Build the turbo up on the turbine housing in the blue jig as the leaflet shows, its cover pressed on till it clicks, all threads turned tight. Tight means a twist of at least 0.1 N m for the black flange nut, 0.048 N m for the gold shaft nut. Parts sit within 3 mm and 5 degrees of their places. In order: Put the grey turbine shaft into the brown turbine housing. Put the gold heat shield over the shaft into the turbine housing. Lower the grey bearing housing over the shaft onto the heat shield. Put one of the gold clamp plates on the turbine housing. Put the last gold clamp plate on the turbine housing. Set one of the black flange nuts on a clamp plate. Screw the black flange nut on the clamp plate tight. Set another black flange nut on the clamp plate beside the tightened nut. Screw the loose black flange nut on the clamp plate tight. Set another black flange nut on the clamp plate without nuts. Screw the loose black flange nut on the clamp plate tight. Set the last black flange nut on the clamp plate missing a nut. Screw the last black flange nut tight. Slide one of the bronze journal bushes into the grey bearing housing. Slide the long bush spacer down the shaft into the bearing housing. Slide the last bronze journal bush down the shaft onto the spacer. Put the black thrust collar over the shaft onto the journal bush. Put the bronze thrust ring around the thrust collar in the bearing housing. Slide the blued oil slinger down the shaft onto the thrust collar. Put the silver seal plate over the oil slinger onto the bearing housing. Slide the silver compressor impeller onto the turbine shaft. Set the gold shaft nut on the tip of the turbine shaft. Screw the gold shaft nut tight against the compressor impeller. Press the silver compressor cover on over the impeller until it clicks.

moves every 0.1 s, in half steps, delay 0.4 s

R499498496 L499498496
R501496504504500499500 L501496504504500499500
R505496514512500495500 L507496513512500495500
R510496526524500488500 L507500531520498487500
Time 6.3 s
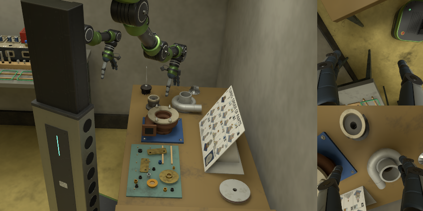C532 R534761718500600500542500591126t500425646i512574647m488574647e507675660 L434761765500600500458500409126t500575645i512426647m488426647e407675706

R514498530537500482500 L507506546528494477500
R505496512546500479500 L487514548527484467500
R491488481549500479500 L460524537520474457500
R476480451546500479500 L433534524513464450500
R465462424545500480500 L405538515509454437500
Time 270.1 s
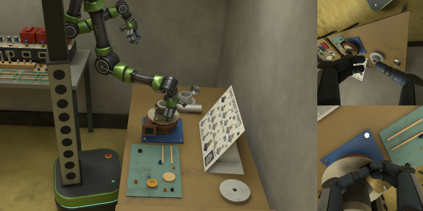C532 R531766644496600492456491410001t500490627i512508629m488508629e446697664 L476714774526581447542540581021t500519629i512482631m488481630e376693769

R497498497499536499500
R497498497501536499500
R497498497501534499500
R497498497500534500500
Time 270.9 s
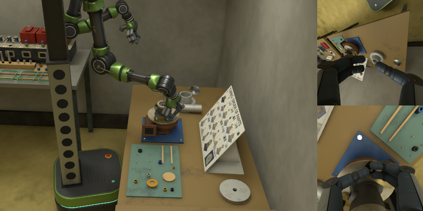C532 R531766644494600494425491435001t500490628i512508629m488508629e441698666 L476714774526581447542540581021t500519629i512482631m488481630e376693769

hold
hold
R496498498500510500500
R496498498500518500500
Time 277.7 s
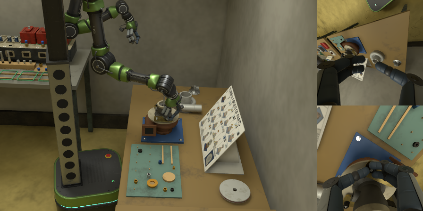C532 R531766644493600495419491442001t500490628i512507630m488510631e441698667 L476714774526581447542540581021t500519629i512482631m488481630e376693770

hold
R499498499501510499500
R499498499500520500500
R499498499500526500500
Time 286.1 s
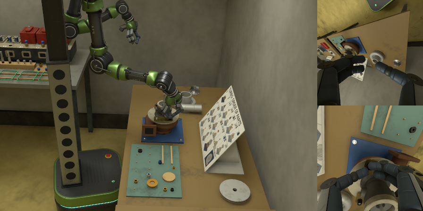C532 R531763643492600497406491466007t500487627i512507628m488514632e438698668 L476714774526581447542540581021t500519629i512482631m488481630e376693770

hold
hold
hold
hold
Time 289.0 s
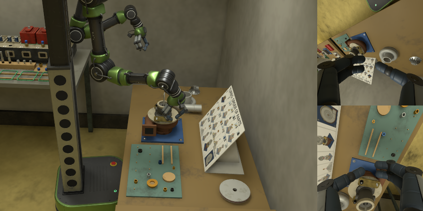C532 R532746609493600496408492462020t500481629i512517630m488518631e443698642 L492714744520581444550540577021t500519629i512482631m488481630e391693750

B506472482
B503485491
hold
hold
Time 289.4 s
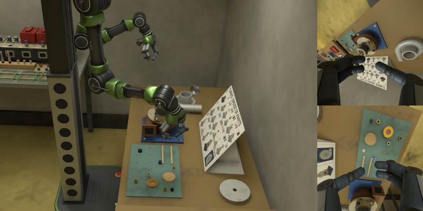C532 R530746574492600498404492472020t500481629i512517630m488518631e444698617 L503714712515581443558540571021t500519629i512482631m488481630e404693729

hold
hold
hold
hold
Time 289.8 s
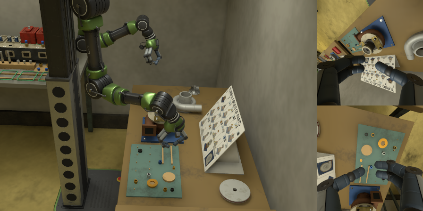C532 R528746562492600498404492475020t500481629i512517630m488518631e444698608 L506714701513581442560540569021t500519629i512482631m488481630e407693722

hold
hold
hold
R497498503497498500500
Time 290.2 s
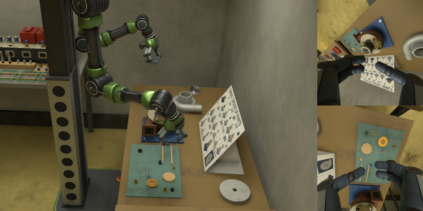C532 R528745564492600497404492475020t500481629i512517630m488518631e444698609 L506714704513580442560540569021t500519629i512482631m488481630e408693723

R499502487490490501500
R500510467479476503500
R505518435460454507500
R510524411444432511500
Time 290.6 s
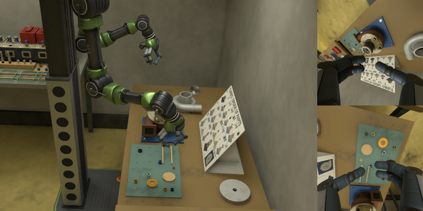C532 R528746563492600497404492475020t500481629i512517630m488518631e444698608 L506714702513581442560540569021t500519629i512482631m488481630e408693722

R519524397433414516500
R525520398430404519500
R533514406431398523500
R541510418434396526500
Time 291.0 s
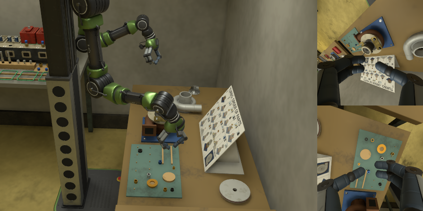C532 R528747558491599485408487464020t500481629i512517630m488518631e445698608 L506714703513581442560540569021t500519629i512482631m488481630e408693722

R548508434438394530500
R551510449444392533500
R552514468449390536500
R552520482453388541500
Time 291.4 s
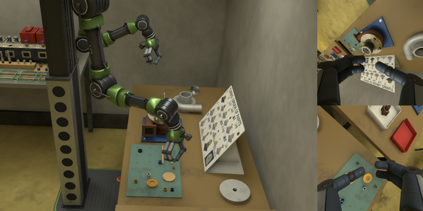C532 R532751539501584445440457433020t500481629i512517630m488518631e449697605 L506714703513581442560540569021t500519629i512482631m488481630e408693722

R548524496459388544500
R544532509463388548500
R533540521467390550500
R523546528471390551500
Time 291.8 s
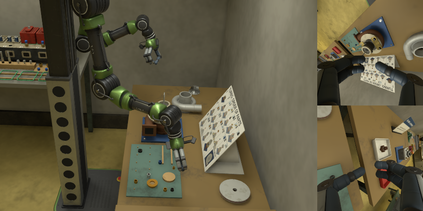C532 R542753529528564428497426433020t500481629i512517630m488518631e453696603 L506714703513581442560540569021t500519629i512482631m488481630e408693722

R507552534475390556500
R496556537479390560500
R482558539482390563500
R466560537486392565500
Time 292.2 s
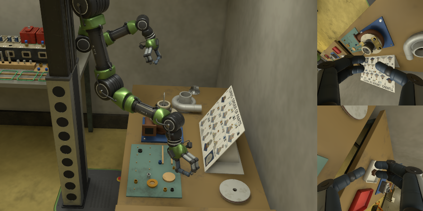C532 R551758529556560443554421469020t500481629i512517630m488518631e457696601 L506714703513581442560540569021t500519629i512482631m488481630e408693722

R451556532489394568500
R437552529492396570500
R427544521496400572500
R426536514498408568500
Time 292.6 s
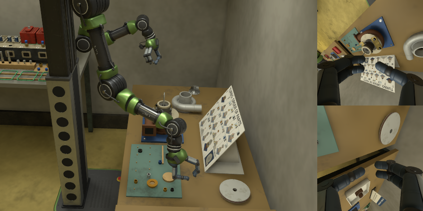C532 R551768536560576474580445525020t500481629i512517630m488518631e461694599 L506714703513581442560540569021t500519629i512482631m488481630e407693722

R436524508499428555500
R452514504500448541500
R470506503501472524500
hold
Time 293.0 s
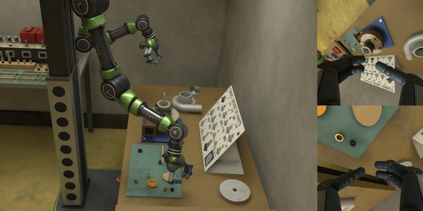C532 R541778541532595500563479574020t500481629i512517630m488518631e465693597 L506714703513581442560540569021t500519629i512482631m488481630e407693722

R496500501500496503500
R499498501
hold
R499500501
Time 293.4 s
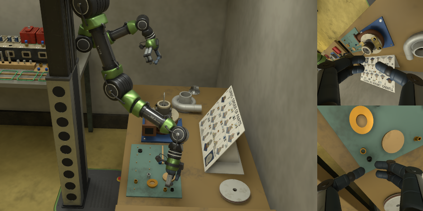C532 R531782542503600507537493593020t500481629i512517630m488518631e467692595 L506714703513581442560540569021t500519629i512482631m488481630e407693722

R499508501
R501518501
R501532501499502499500
R503546500
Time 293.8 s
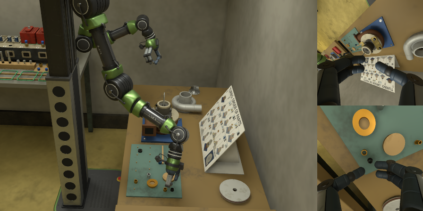C532 R531782542502600507535493593020t500481629i512517630m488518631e467692595 L506714703513581442560540569021t500519629i512482631m488481630e407693722

R501550501
R501544501
R499532501
R499520501
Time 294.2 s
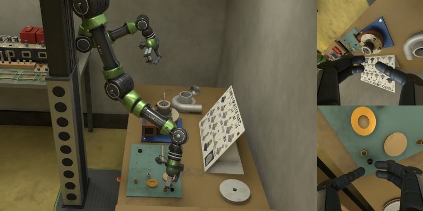C532 R531785542502600507536493593020t500481629i512517630m488518631e469691594 L506714703513581442560540569021t500519629i512482631m488481630e407693722

R497510500
hold
R499500501
hold
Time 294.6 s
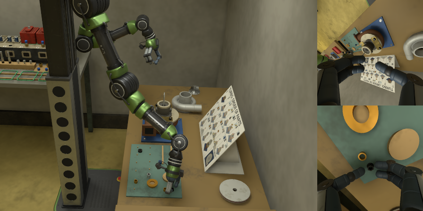C532 R532793542502600506536493593020t500481629i512517630m488518631e474688591 L506714703513581442560540569021t500519629i512482631m488481630e407693722

hold
Rt500503501i500496501m500496500
Rt500504501m500495500
Rt500504500i500495500m500495500
Rt500505500i500495500m500495500
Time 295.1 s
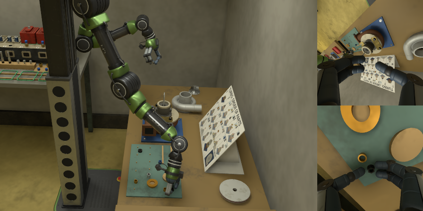C532 R532795542502600506536493593020t500481629i512517630m488518631e476688591 L506714703513581442560540569021t500519629i512482631m488481630e407693722

Rt500505500i500495500m500495500
Ri500495500m500495500
Rt500504501i500495500m500495500
Rt500499501i500495500m500499500
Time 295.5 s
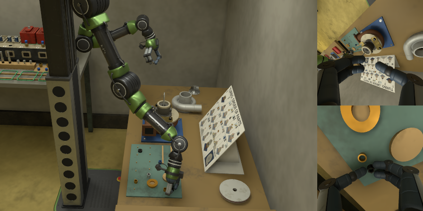C532 R532795542502600506536493593012t500485629i512513631m488514631e476688591 L506714703513581442560540569021t500519629i512482631m488481630e407693722

Rt500501499i500499499m500499499
hold
hold
R497498500
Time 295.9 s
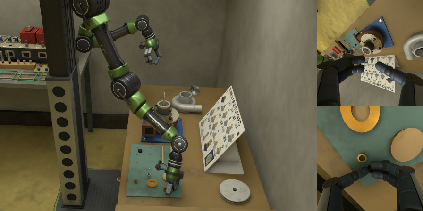C532 R532795542502600506536493593003t500489630i512509631m488509631e476688591 L506714703513581442560540569021t500519629i512482631m488481630e407693722

hold
hold
hold
R499494501
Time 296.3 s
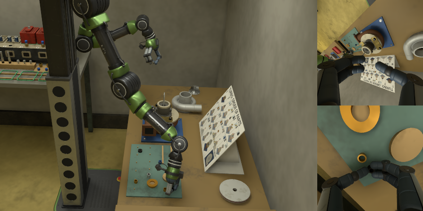C532 R532795542502600506536493593003t500489629i512509631m488510631e476688591 L506714703513581442560540569021t500519629i512482631m488481630e407693722

R499486501
R498472507500498500500
R495458515500494500500
R490448542500482500500
R483444570501470499500
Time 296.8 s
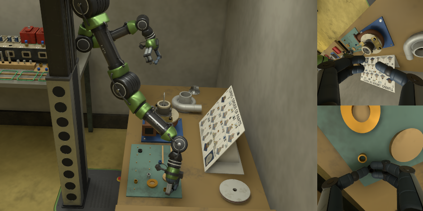C532 R532795542502600506536493593003t500489629i512509631m488510631e476688591 L506714703513581442560540569021t500519629i512482631m488481630e407693722

R476444604501458499500
R473448626500450500500
R471450639500444500500
R469452640500442500500
